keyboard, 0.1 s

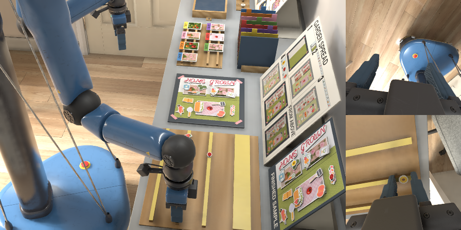R 13 930 664, 0 100 0, -12 0 -99, 30. L -205 917 1457, 0 100 0, 23 0 -97, 94. Base. Camera 953, 0 67 74, 100 0 0

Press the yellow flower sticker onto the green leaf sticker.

R> x19
